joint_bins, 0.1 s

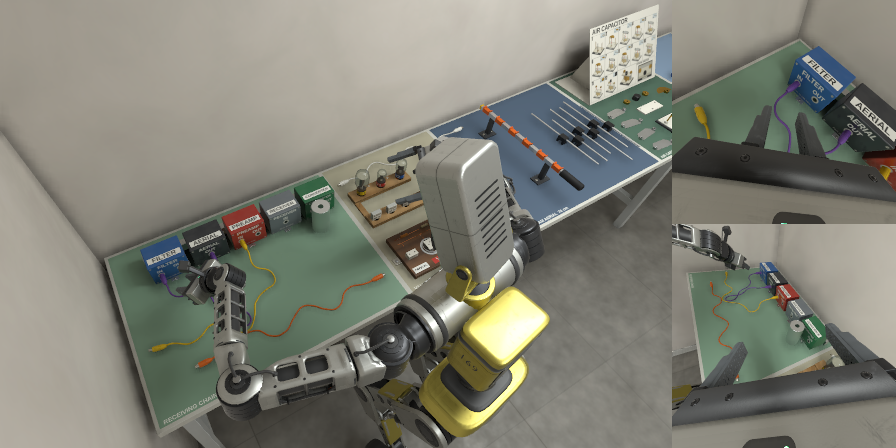R joints 54 42 -12 141 -102 89 2, 375 -110 303, 59 66 -47, 81 -47 35, 110. L joints 90 71 -98 99 -141 60 75, 568 458 110, 68 38 -62, 49 -87 0, 34. Torso joints 331. Base. Camera -154 532 1156, 47 -39 -79, -63 -78 1

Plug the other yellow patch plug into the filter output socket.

128 128 128 128 128 128 128 255 125 134 129 128 125 133 135 80 128 128 128 128
